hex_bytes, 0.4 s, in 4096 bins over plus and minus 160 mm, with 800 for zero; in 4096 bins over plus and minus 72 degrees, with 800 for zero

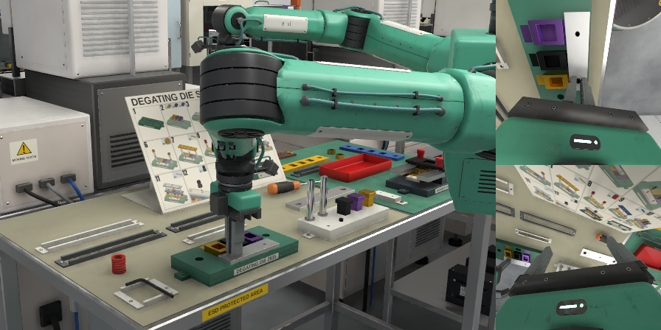R -39 278 1535, 1 100 0, 28 0 96, 110. L -20 473 1117, -1 100 0, 53 0 -85, 9. Base. Camera 522, 0 27 96, 100 -1 0

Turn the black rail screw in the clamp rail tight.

8008008008008008000007FF7FF802800800CEFFF6800800800
